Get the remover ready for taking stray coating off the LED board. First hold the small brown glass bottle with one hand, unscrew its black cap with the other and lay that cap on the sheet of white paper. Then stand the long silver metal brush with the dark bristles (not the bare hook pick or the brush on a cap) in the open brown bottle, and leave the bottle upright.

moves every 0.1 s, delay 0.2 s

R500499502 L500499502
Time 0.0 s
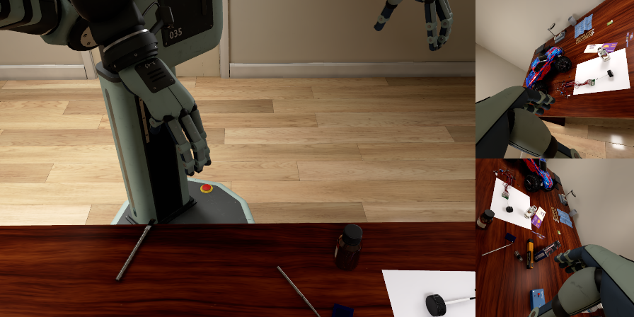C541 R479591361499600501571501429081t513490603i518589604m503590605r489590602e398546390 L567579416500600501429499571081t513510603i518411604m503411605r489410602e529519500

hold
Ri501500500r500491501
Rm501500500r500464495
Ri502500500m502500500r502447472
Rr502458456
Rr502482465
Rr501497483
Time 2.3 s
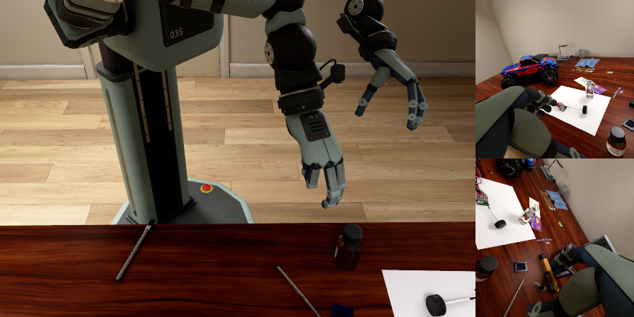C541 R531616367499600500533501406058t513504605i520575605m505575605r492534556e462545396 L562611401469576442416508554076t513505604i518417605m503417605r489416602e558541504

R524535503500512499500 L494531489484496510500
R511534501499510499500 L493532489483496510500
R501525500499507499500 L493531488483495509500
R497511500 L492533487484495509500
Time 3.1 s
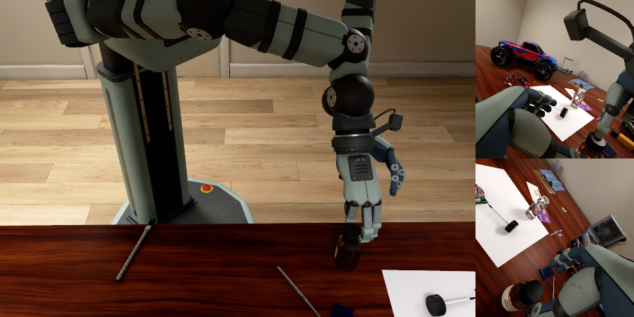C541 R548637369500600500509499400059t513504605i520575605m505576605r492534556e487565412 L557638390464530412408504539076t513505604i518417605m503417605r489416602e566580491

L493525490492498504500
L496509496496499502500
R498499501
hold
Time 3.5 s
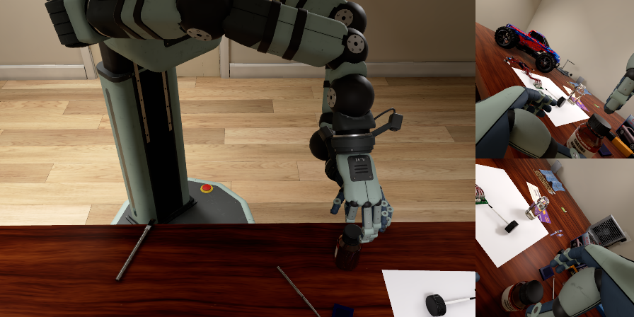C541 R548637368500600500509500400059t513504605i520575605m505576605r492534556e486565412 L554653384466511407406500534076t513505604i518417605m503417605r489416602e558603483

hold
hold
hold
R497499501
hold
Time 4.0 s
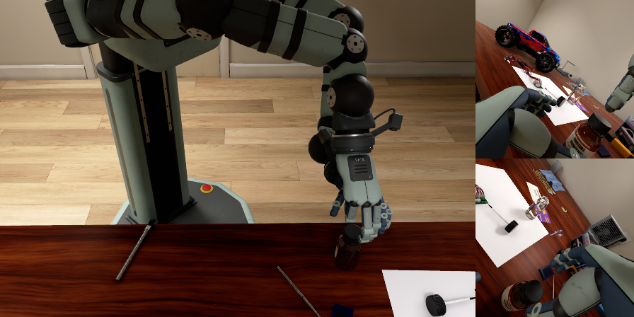C541 R548637368500600500509500400059t513504605i520575605m505576605r492534556e486565412 L554653384466510406406500534076t513505604i518417605m503417605r489416602e558604482

L498499501
R498499500
hold
R498499500500502500500 L498499498t500497500i500502500m500502500r500502500
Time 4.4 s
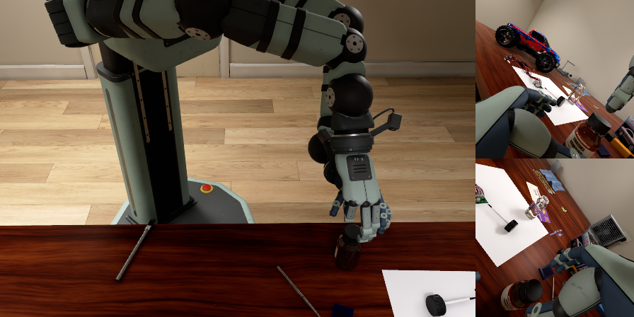C541 R548637369500600500509500400059t513504605i520575605m505576605r492534556e486565411 L554653384467510406406500534076t513505604i518417605m503417605r489416602e558604482

R498499500500507500500 L494502486t500494500i500505500m500505500r500505500
R497499501500512500500 L489505474m500505500r500505500
R496498500500515500500 L486505466t500495500i500504500m500505500r500505500
R496497500500514500500e517528527 L486504464t500495500i500505500m500505500r500505500
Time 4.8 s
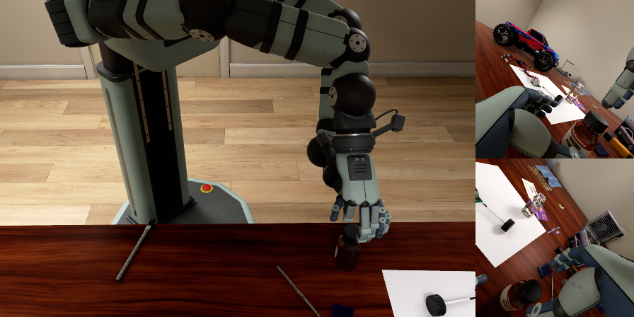C541 R548636368500600500502500400059t513504605i520575605m505576605r492534556e487566413 L552654380466510406406500534068t513501605i518420605m503420605r490419602e556604481

R497497502500508500500e511520519 L487503468t500495500m500505500r500505500
L489502474t500495500i500505500m500505500r500505500
L491501479t500495500i500505500m500505500r500505500
L493500484t500495500i500505500m500505500r500505500
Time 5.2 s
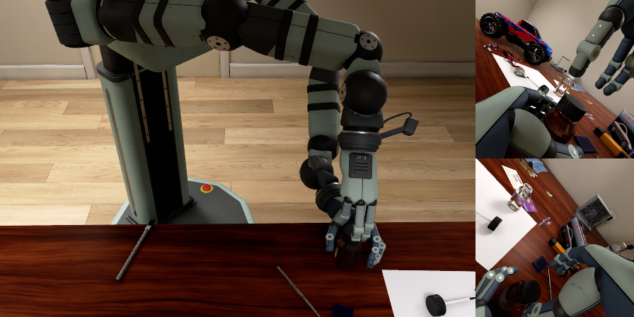C541 R547636368500600500486500401059t513504605i520575605m505576605r492534556e493574422 L547656365466510406406500534057t513495604i518426605m504426605r490425602e546610473

L496500492t500496500i500505500m500505500r500505500
Lt500496500i500505500m500505500r500505500
L499499501t500501500i500505500m500505500r500505500
Li500505500m500505500r500505500
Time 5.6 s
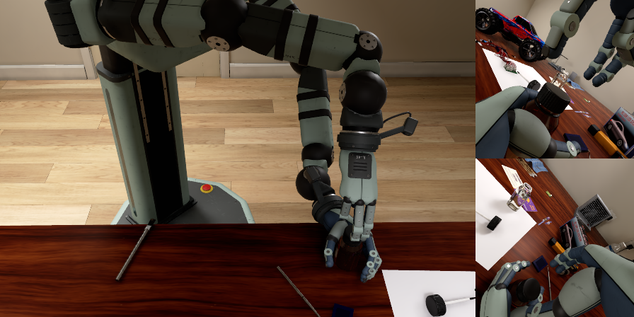C541 R547636368500600500486500401059t513504605i520575605m505576605r492534556e493575422 L545656359466510406406500534045t513490604i518432605m504432605r490432602e538614469

Li500505500m500505500r500505500
Li500505500m500505500r500505500
Li500505500m500505500r500505500
Li500505500m500505500r500505500
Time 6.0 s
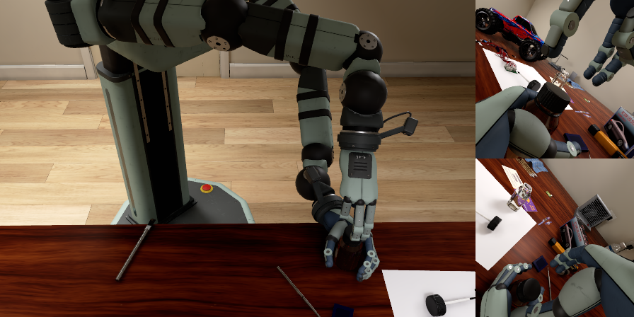C541 R547636368500600500486500401059t513504605i520575605m505576605r492534556e493575422 L545656359466510406406500534040t513491604i517438605m504438605r490438602e538614469

Li500506500m500505500r500505500
Li500506500m500505500r500505500
Li500506500m500505500r500505500
Li500506500m500505500r500505500
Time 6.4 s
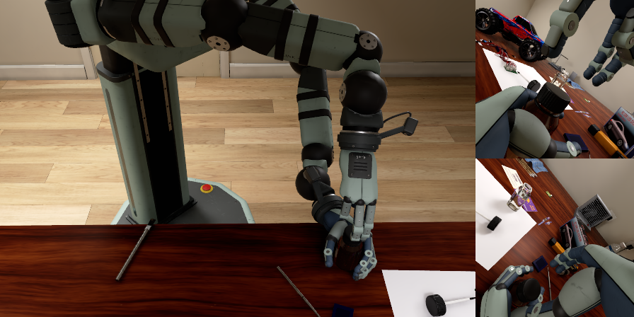C541 R547636368500600500486500401059t513504605i520575605m505576605r492534556e493575422 L545656359466510406406500534034t513491604i517445606m504445605r490444602e538614469

Li500506500m500505500r500505500
Li500506500m500505500r500505500
Li500500499m500505500r500505500
Li500499499m500505500r500505500
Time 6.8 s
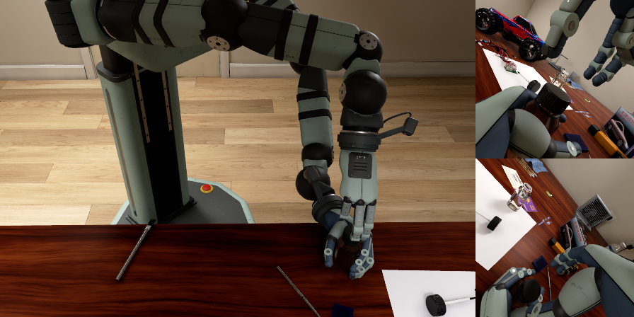C541 R547636368500600500486500401059t513504605i520575605m505576605r492534556e493575422 L545656359466510406406500534028t513492604i518452606m504451605r490450602e538614469

Lt500495500i500501500r500505500
Lt501473495i499514495m500505497r500505500
Lt504456484i498525487m500509493
Lt506453475i498529481m501512492
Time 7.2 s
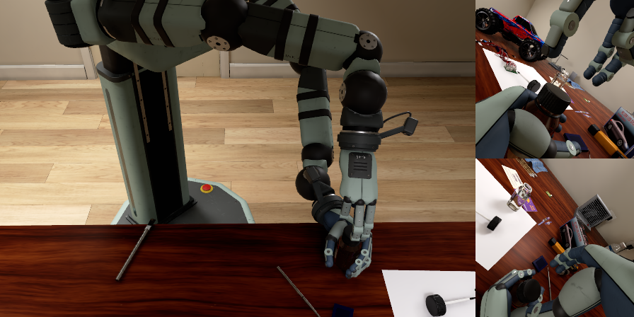C541 R547636368500600500486500401059t513504605i520575605m505576605r492534556e493575422 L545656359466510406406500534022t513489604i518452606m504456605r490456602e538614469

Lt504470483m501508495
Lt504476487i498524484m501503498r502509495
Lt504477488r502510495
Lr501507496
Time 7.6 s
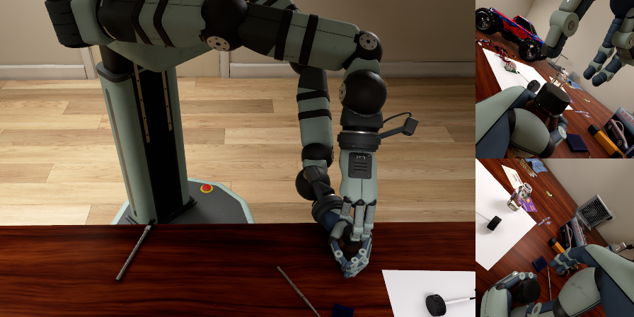C541 R547636368500600500486500401059t513504605i520575605m505576605r492534556e493575422 L544656359466510406406500534000t513466598i517461602m504465599r490459602e538614468

Lt504475486r500502498
hold
hold
hold
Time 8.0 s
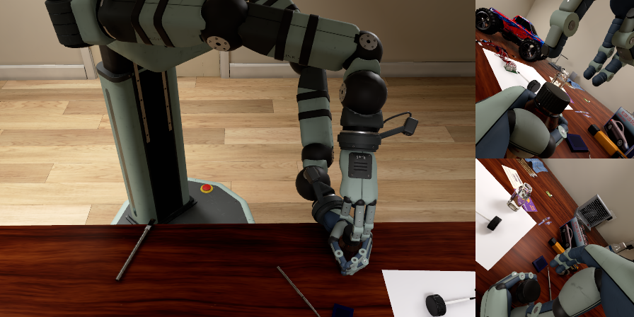C541 R547636368500600500486500401059t513504605i520575605m505576605r492534556e493575422 L545656359466510406406500534000t514467599i517461602m504465599r491464599e538614469

R497499502 Li498524483r500501500
hold
R496499502
hold
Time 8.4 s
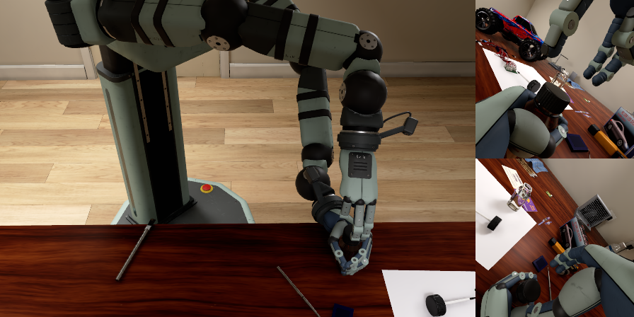C541 R547636368500600500486500401059t513504605i520575605m505576605r492534556e493575422 L544656359466510406406500534000t514467599i517461602m504465599r491463599e538614469

hold
R498501501t500498500
R497510502t500502500i500497500m500496500
R497519503t500503500i500496500m500495500e499504496 Lt503475487
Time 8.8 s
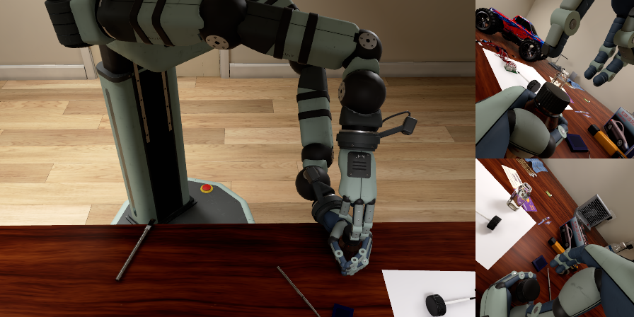C541 R547636368500600500486500401059t513504605i520575605m505576605r492534556e493574421 L544656359466510406406500534000t514467599i517461602m504465599r490463599e538614469

R497521503i500496500m500495500e500505498
R497517502t500503500i500496500m500495500e501507500
R497509502t500503500i500496500m500495500
Rt500503500i500495500m500495500
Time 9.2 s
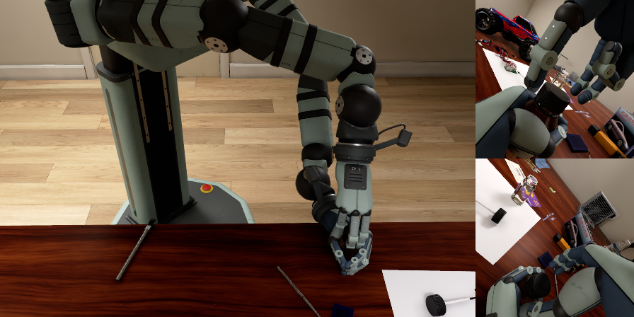C541 R547643369500600500486500401053t513506605i520571605m505571605r492534556e493575421 L545656359467510406406500534000t513467599i517461602m504465599r490463599e538614469

R498499501t500503500i500495500m500495500
Rt500503500i500495500m500495500 Lr501503499
Rt500504500i500495500m500495500
Rt500504500i500495500m500495500
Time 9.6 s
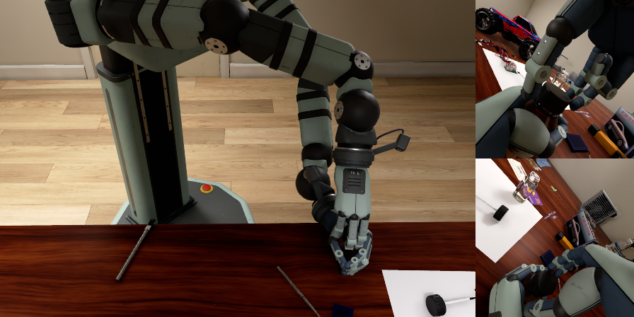C541 R547645369500600500486500401043t513509605i520565605m505564605r492534556e493575421 L545656359466510406406500534000t513467599i517461602m504465599r490463599e538614469

Rt500504500i500495500m500495500
Rt500505500i500494500m500495500
Rt500505500i500499500m500495500
Rt500506500m500499500 Lt504476488r500503498
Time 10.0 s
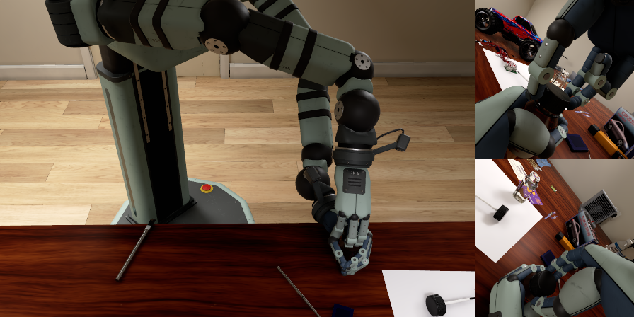C541 R547645369500600500486500401033t513514605i520560606m505558605r492534556e493576421 L545656359466510406406500534000t513467599i517461602m504465599r491463599e538614469

Rt500506500
Rt500506500
Rt500509498i500494499m500494498r500500499
Rt502523492i499485496m499486494r500500498
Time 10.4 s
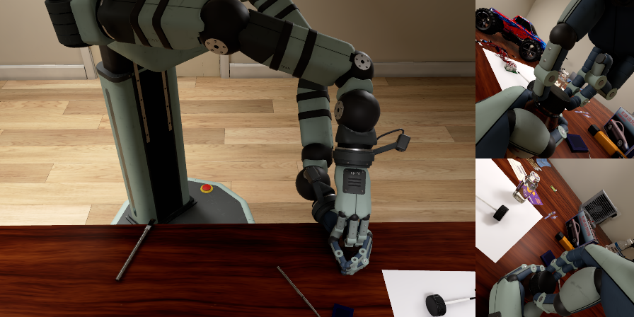C541 R547645369500600500486500401027t513519605i520560606m505558606r492534556e493576421 L545656359466510406406500534000t513467599i517461602m504465599r491464599e538614469

Rt504536483i498478492m499479490r500500497
Rt505538481i497478492m499479490
Rt505539480i496477491m499479490r500500498
R498499501r500500498
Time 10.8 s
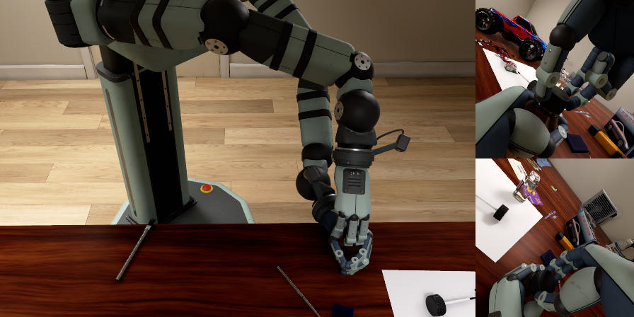C541 R547645369500600500486500401023t513521604i521558605m506555605r492534554e493576421 L545656359467510406406500534000t514467599i517461602m504465599r491464598e538614469

Rr500500498
Rr500500498
hold
Rr500500498
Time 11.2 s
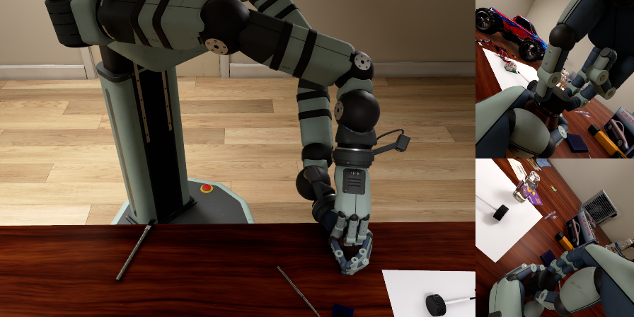C541 R547645369500600500486500401022t513522605i519558605m505555605r492534551e493576421 L545656359466510406406500534000t514467599i517461602m504465599r491464598e538614469

hold
hold
R497499500500493500500r500501498
R498499500500485500500
R498499500500481499500
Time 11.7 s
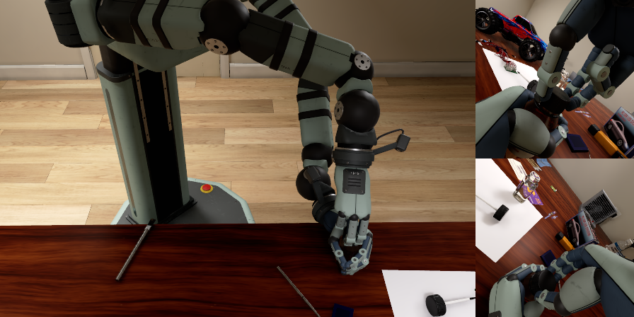C541 R547645369500600500488500401022t513522605i519558605m505555605r492534549e493576421 L545656359466510406406500534000t514467599i517461602m504465599r491464598e538614469

R499499501500481499500
R500499501500482500500t500539480m500482491r500501499 Lt503476489i498524483
R500498502500483500500
R501498502500484499500t496539479r500501500
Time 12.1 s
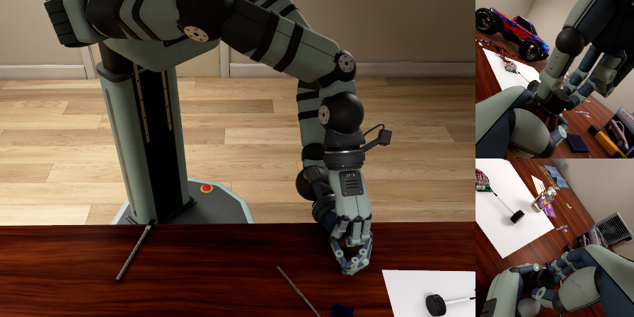C541 R546645369500600500514500401022t519521605i518559605m504553605r492535547e487565411 L545656359467510406406500533000t514467599i517461602m504465599r491464598e538614469

R501498502500486499500
R501498501500491500500t496537480i499475491
hold
R501498502t494537481 Li498523484
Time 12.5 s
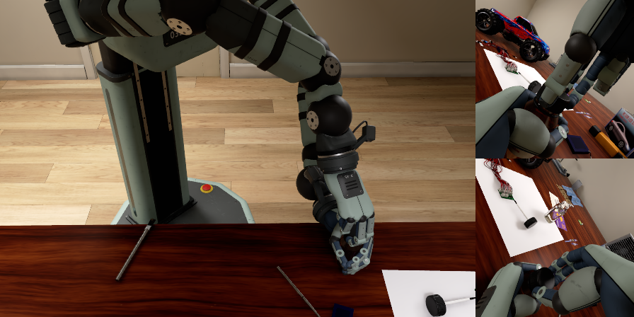C541 R546645369500600499534499406020t519523604i518560605m504552605r492536547e481560406 L545656359467510406406500533000t514468600i517461601m504465599r491464598e538614469

hold
R500498502500498499500
R501498502500494499500
R501498502501490500500t493537481
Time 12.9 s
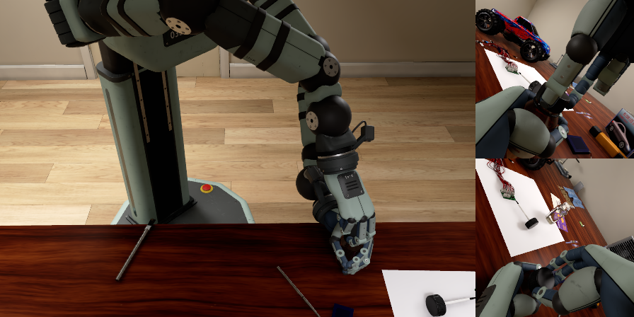C541 R546645369500600499535499406020t518523604i522559605m504551605r492536547e481560406 L545656359467510406405500533000t514468600i517461602m504466599r491464598e538614469

R501498502501492500500 Li498522485
hold
Rt492537481m500486493
hold
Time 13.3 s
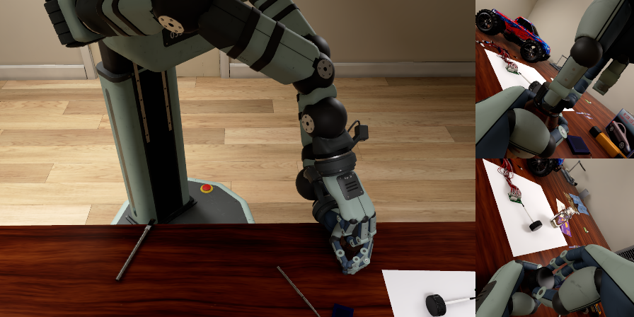C541 R546645368500600500543500410020t518523604i522559606m504551604r492536547e479558404 L545656359468510406405500532000t514468600i517461602m504466599r491464598e538614469

R501499502500498500500 Li498523484
R501499502500494500500t493537481m502485492
R501498502500490500500
R501498502500491500500
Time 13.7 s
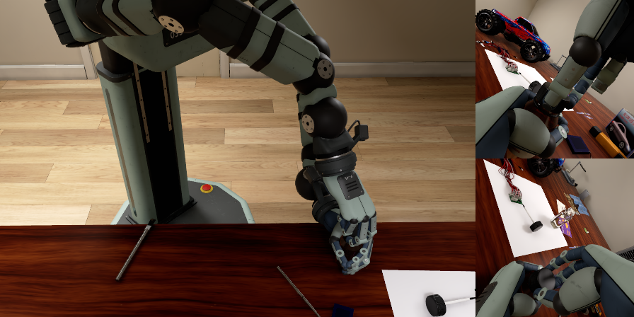C541 R546645369500600499544500410020t516523604i522560606m502550604r492536547e479558404 L545656359468510406405500532000t514468600i517461602m504466599r491464598e538614469

Rt503530485i494470488m501492497
Rt513522488i495479492m501486494 Lt502477489i498525482
R501499507501499500500m502484492
Rt511517489i497480491m501481489
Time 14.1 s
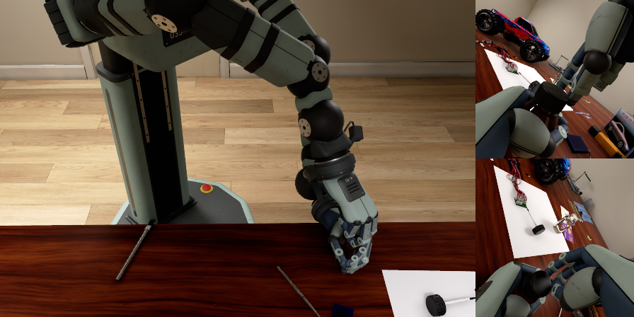C541 R547645367500600499551499414000t504544597i520551604m502548604r492536547e477558403 L545656360467509406406500533000t514468600i517461601m504466599r491464599e538614469

R500500507t509515491i496481492
Rt505501500i499490496m500490494r500499502
Rt503474510i503508501m501510500r500498505
Rt501456510i502523500m500523500r500498507
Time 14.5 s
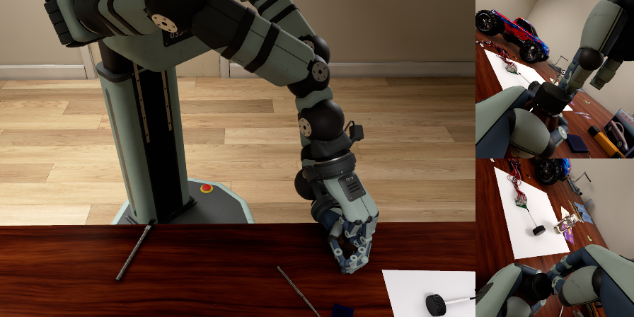C541 R547644368500600499551499414000t510550594i516551605m505550606r492536547e477558403 L545656360467509406406501533000t513468600i517462601m504466599r491464599e538614469

Rt501451510i502525500m500524500
Rt504450503i501517499r500500504 Li498523483
Rt505457497
Rt503482498i500501500r500500501
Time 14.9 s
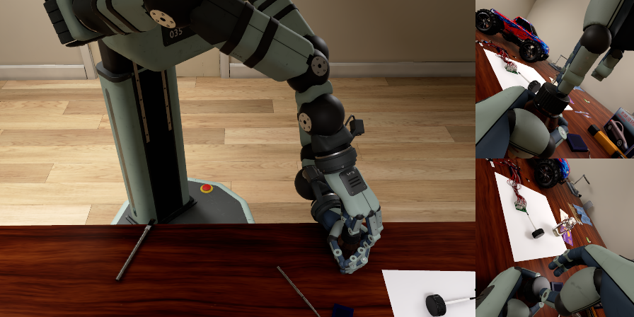C541 R547642369501600499552498414039t511521604i520573606m505572606r492534554e477556403 L544656360467509406406500533000t513468600i517462601m504466599r491464598e538614469

R499497500t501504501
R499489501t500512502i500499500
R499482501t498510501
R500478501
